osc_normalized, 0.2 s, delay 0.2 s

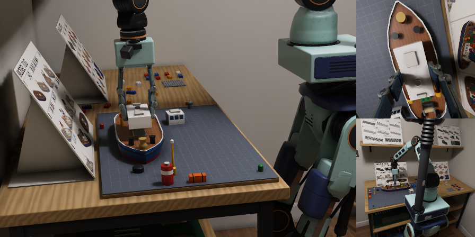R 545 142 923, -1 -1 -100, 100 -2 -1, 55. Base. Camera 646 1596 1321, -13 -95 -28, -99 15 -4

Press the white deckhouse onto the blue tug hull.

[-0.001, 0.004, -0.014, -0.002, 0.004, 0.006, 0.34, 0.000, 0.000, 0.000]
